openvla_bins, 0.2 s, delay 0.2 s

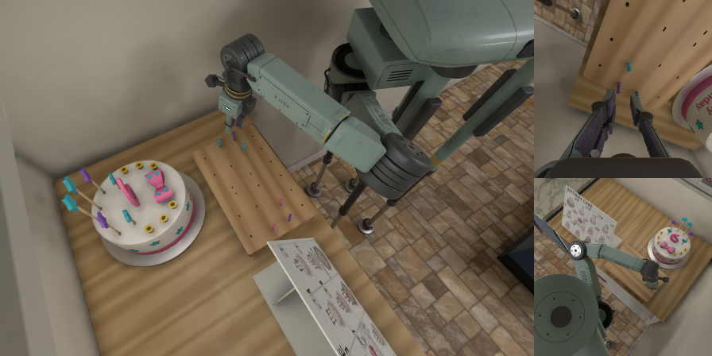R -98 -152 767, -20 38 90, -48 77 -43, 23. Base. Camera 1591, 1 -47 -88

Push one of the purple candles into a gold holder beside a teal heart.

128 127 130 128 128 128 50 128 128 128
